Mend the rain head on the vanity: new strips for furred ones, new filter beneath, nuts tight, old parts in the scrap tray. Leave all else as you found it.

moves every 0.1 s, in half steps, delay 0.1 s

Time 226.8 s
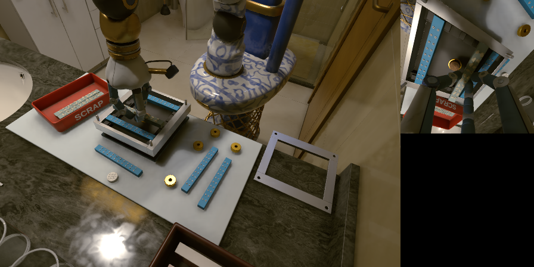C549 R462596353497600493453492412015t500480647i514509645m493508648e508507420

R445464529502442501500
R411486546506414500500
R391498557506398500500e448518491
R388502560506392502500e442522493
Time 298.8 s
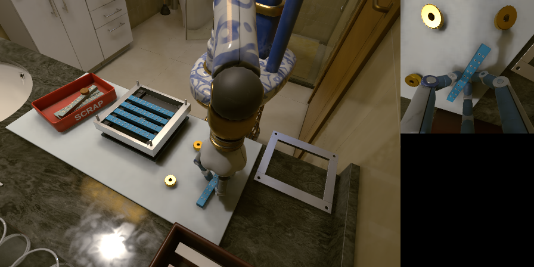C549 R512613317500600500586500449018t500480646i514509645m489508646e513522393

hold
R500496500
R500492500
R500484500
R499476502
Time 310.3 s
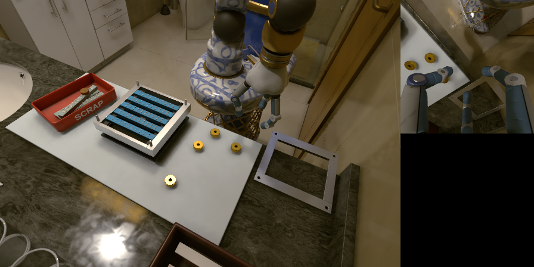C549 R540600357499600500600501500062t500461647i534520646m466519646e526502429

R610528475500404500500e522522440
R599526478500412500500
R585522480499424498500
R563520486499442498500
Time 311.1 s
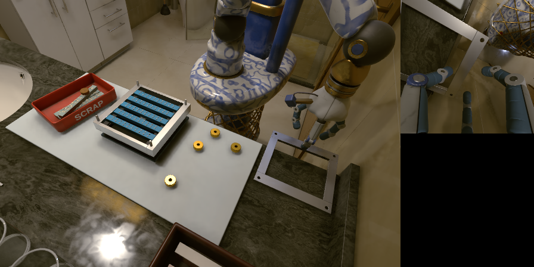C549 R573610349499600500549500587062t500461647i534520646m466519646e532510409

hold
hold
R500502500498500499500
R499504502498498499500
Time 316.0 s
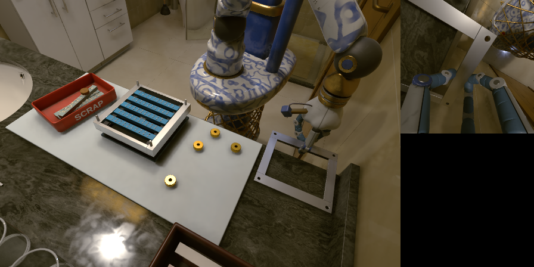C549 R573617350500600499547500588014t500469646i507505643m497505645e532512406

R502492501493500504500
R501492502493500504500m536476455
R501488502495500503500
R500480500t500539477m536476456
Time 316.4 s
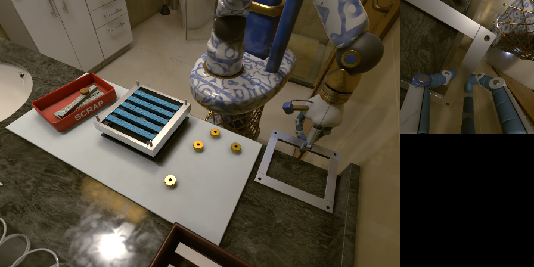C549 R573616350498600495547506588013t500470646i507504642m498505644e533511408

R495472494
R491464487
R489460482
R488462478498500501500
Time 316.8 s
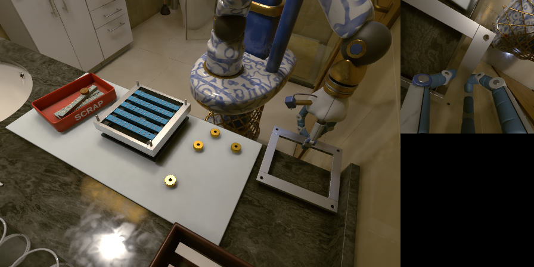C549 R572609347498600495547506588013t500469646i507504642m498505644e532509410

R488470478
R489476480
R491484487
R495492494
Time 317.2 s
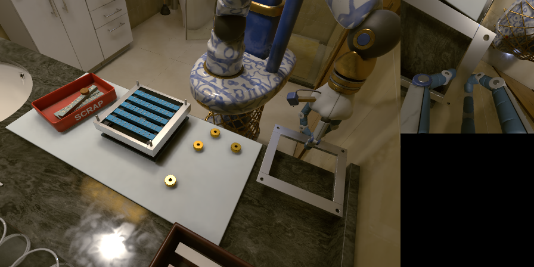C549 R570604343498600495547506588013t500469646i507504642m498505644e531509410

hold
hold
R500490500498504501500
R498480501498510501500
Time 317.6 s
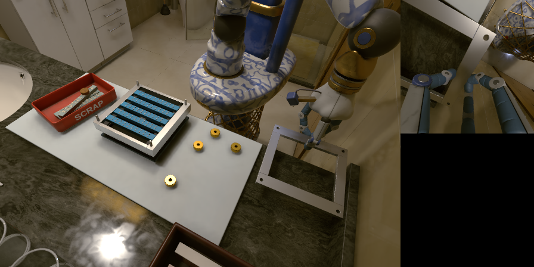C549 R569604343497600494548506588013t500469646i507504642m498504644e531509410

R486476504498516501500
R475478507498522501500
R462478509498528501500
R455476509498532499500
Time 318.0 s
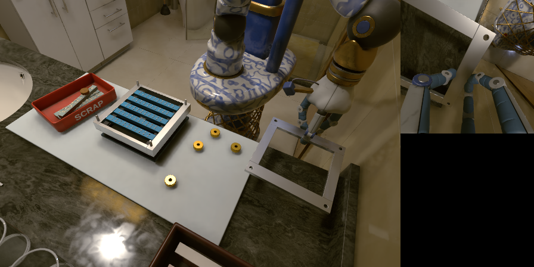C549 R565599344496600494561507579013t500469646i507504642m498505644e530507414

R449474510498536501500
R447474509498536501500
R446474507498536501500
R444474506498536501500
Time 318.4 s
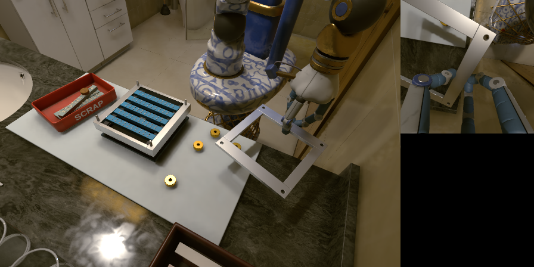C549 R553594346495600494579507560013t500469646i507504642m498504644e528505421

R444472506498536501500
R442472505498536501500
R439476502499536502500
R437478502499536504500
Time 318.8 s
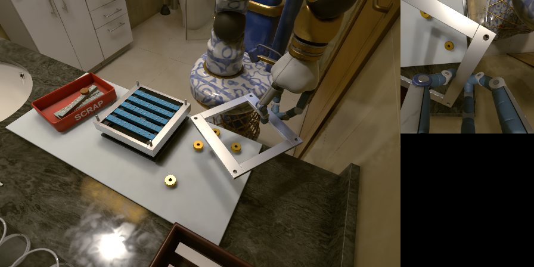C549 R541589347494600495593508537013t500469646i507504642m498504644e526503426

R435482501499536504500
R432486503499536504500
R429492501499536502500
R427494501499536502500
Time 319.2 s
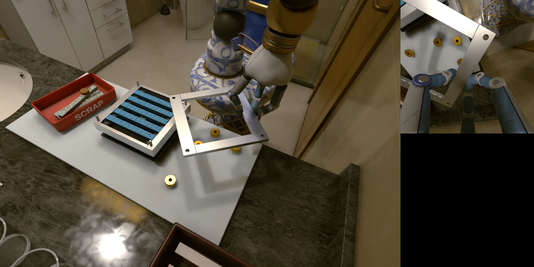C549 R529587347492600496599508514013t500469646i507504642m498505644e525503428

R424496502499536504500
R424498502499534504500
R422500502499534504500
R420500501499536502500
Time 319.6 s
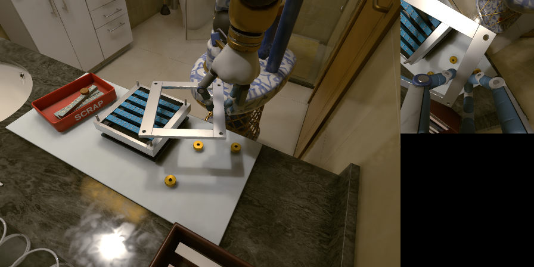C549 R510586348491600498598509485013t500469646i507504642m498504644e521503427

R420498501499536502500
R420498503499534504500
R426500503501530504500
R435502501501528502500
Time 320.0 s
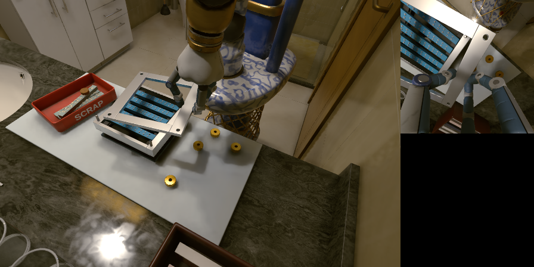C549 R495587348490600500593509463013t500469646i507504642m498504644e519503425

R449510501499524502500
R463520499499518502500
R482524499501510504500
R494524498
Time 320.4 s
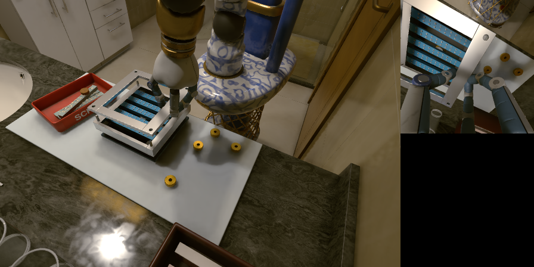C549 R485591348490599502585509449013t500469646i507504642m498504644e515505421

hold
R499502502
hold
hold
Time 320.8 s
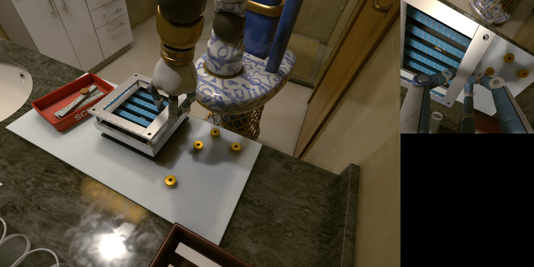C549 R485593348489599502585510449013t500469646i507504642m498504644e515505421

R500508500503502503500
R500516500505502506500
R500518500
R500516500i465480464
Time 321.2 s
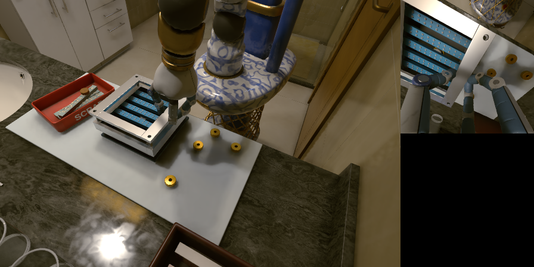C549 R485595348488599503585512448013t500469646i507504642m498505644e515506420

R500514500
R500512500
R500512500
R500512500
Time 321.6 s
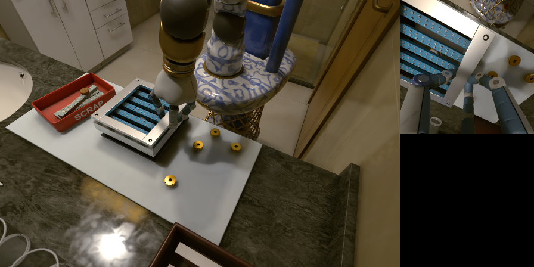C549 R485599348488599504585512448013t500469646i507504642m498504644e514506418

R500508500
hold
hold
R499502502500500500500t500522491i479489485m521486482
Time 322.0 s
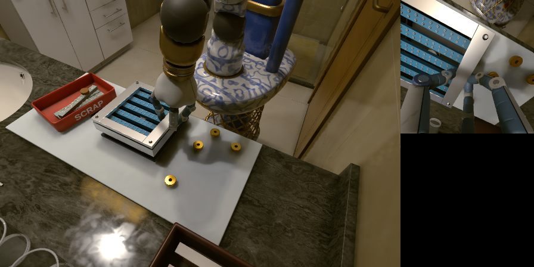C549 R485600348488599503585512448013t500469646i507504642m498504643e514506418

R500500500t500501500i499500500m501500500
R500500500t500499500i500501500m499500500
R500500500t500500499i500501500m499501500
Rt500500499i500501499m498501500
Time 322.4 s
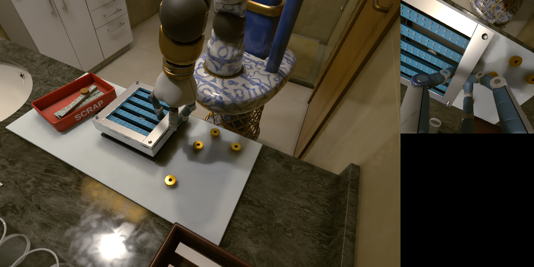C549 R485600348488599503585512448018t500465647i510505643m497505644e514506418

Rt500500499i501501499m498502500
Rt500493500i512507502m487506501
Rt500485500i520512503m477511502
Rt500486500i520513503m473513502
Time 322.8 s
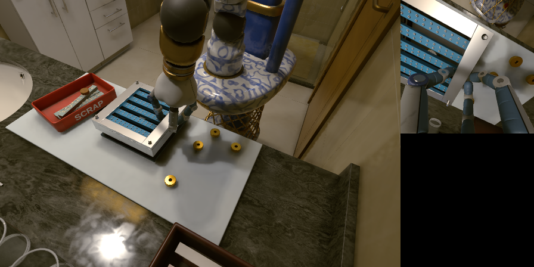C549 R485600348488599503585512448031t500461646i516508644m490508645e514506418

Rt500494500i514509501
Rt500501501i508505501
Rt500504500
Rt500504500m498501500
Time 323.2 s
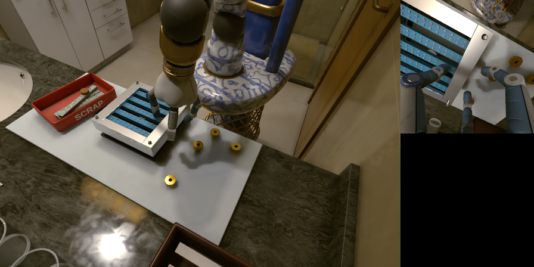C549 R485600348488599503585512448067t500453647i534520647m467520646e514506418

Rt500504500
Rt500504500
Rt500504500
Rt500503500
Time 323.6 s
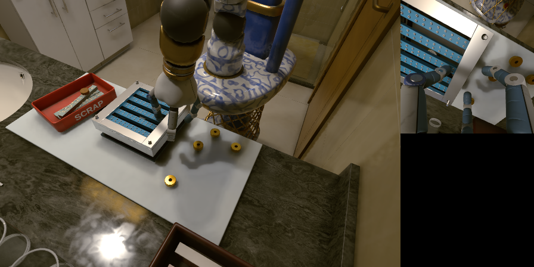C549 R485600348488599503585512448065t500459647i534520647m466520646e514506418

hold
hold
R500486500
R500470500
R500462500
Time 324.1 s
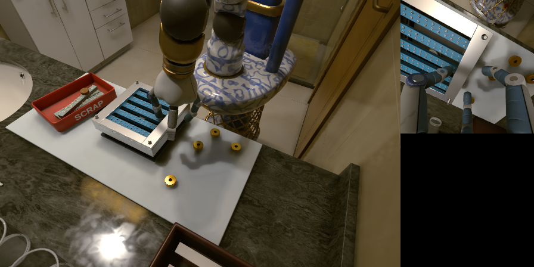C549 R485597348487599503585512448064t500460647i534520647m466520646e515506419

R502462501
R500476500
hold
hold
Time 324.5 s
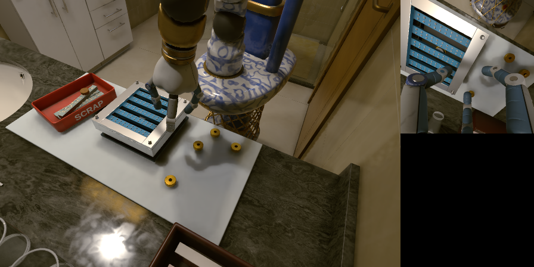C549 R485592348487599503585512448064t500460647i534520647m466520646e515505421

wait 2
Rt500494502i506503502m494503502
Rt500480503i517510503m483509503
Rt500471502i528516501m471516502
Rt500468498i529517498m470517498
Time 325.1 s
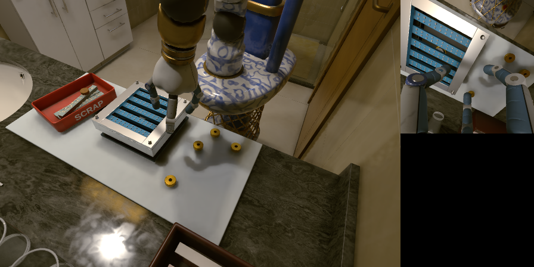C549 R485592348488599503585512448079t500452649i541524649m459524648e515505420

Ri520512497
Rt500487497
hold
Rt500498499
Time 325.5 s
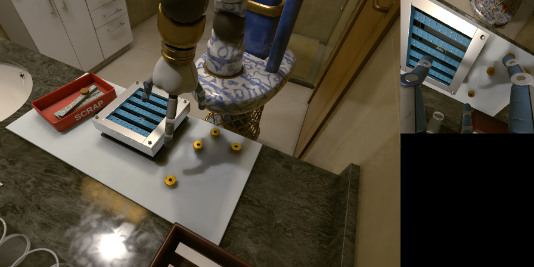C549 R485592348488599503585512448142t500419647i570541647m430540647e515505420

hold
R502498501500498500500t500506500i498499499m502499500
R507492498501484498500t500512500i493496499m507496500
R514486496499470496500t500513500i491494499m510494500
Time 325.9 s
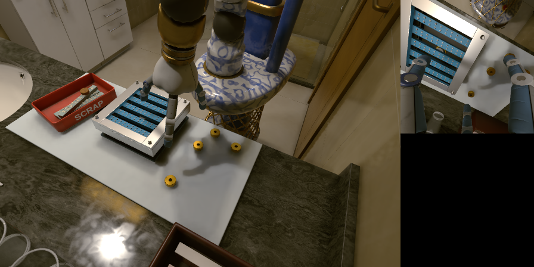C549 R485592348488599503585512449142t500420646i570540647m430540647e515505421

R521490494500462494500t500510500i490494500m510494500
R526498491500462494500t500506500i490494500m509495500
R528502490500462494500t500504500i489494500m510495500
R528502490500462494500t500504500i490494500m510494500
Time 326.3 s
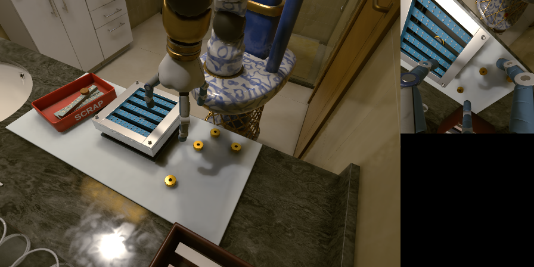C549 R490590346491600500596508475114t500435647i556532647m444532647e515505422

R528502490502462494500t500505500i490494500m509494500
R526504489501462496500t500507500i489494500m510494500
R526506489502462494500t500508500i489494499m510494500
R526508491502462494500t500509500i490494495m510494497
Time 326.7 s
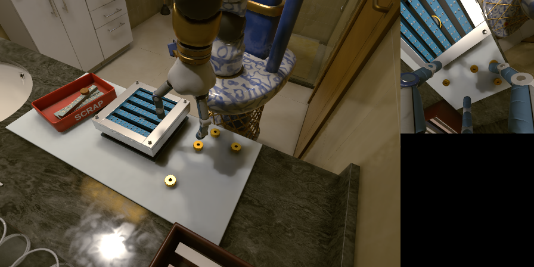C549 R495591344495600499600505499093t500440647i545526647m454526647e515505421

R524516490502462494500t500509500i490494490m510494492
R519522493502464494500t500509500i489494488m511494488
R509526497501474496500t500510497i490494491m510494489
R502528499501486498500t500511492i497498495m508495493e502504488
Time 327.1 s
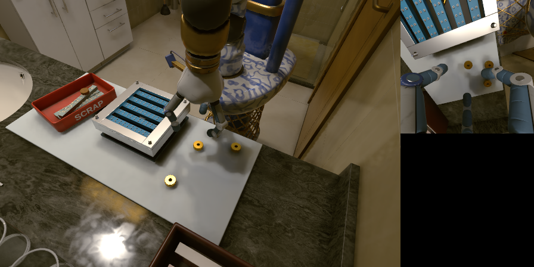C549 R500594342499600500596501527064t500452647i530517637m468518639e514506419

R500530500t500512488i497499498m503499497
R500532500t500512489i498499499m503499499
R500530500t500509496i499500500m501500500
R500528500t500500503i496498498m505497498
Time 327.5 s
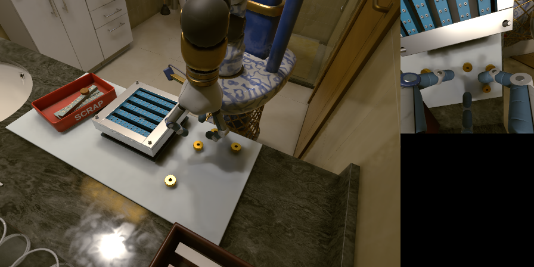C549 R501601342500600500594500533043t500469634i525514632m476514632e514507416

R500530500t500494504i499499500m501499500
R500530500t500500498
R500530500t500504495
R499528502t500505496i500500501
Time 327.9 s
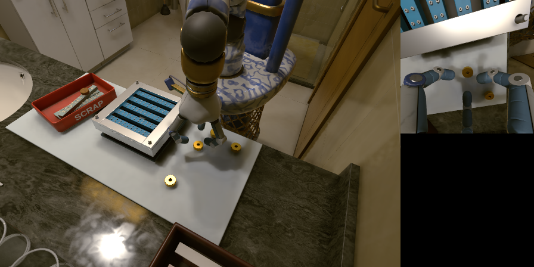C549 R501607342500600500594500533041t500467636i523514632m478513632e513508414

R499518502t500503499
Rt500502500
hold
hold
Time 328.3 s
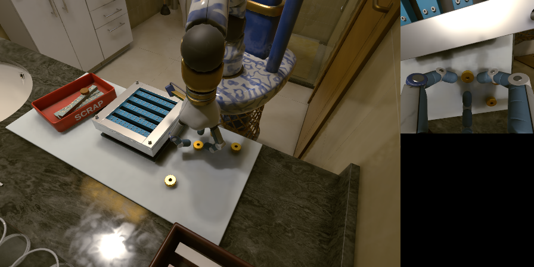C549 R501611342500600500594500533038t500473633i523514633m477513632e512509413

R498500499
R498504501499498502500
R498514501
R500522500
R500526500
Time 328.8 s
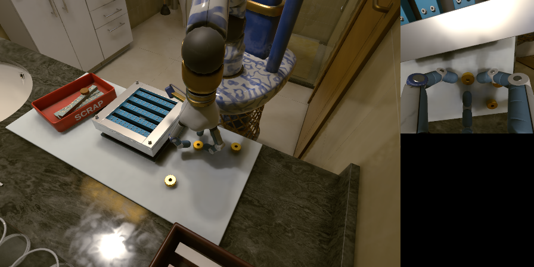C549 R500614343499600500594500534038t500473633i523514633m477513632e512510412

R500524500
R500514500
hold
hold
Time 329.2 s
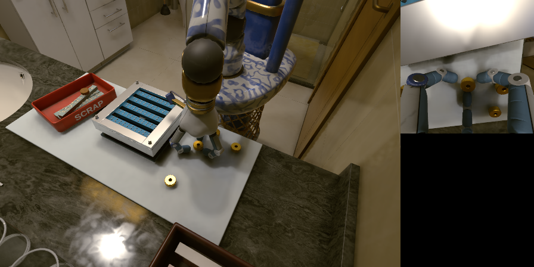C549 R500617343499600500594501534038t500473633i523514633m477513632e512510410

Rt500503500i497499500m502499500
R500500500t500505500i496497500m504498500
Ri496497500
Rt500504500i496497500m504498500
Rt500503500i495498500m504498500
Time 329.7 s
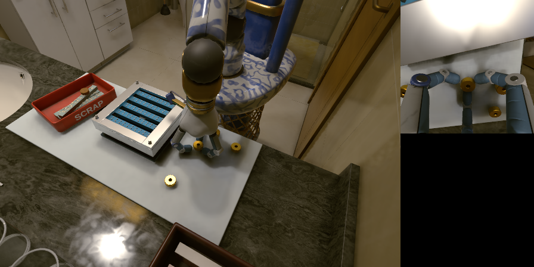C549 R500617342499600500594501534028t500478633i519511633m481511632e512510410

Rt500503500i495498500m504498500
Rt500503500i495497500m504498500
Rt500504500i500500499m499500500
Rt500501499i497499498m502499499
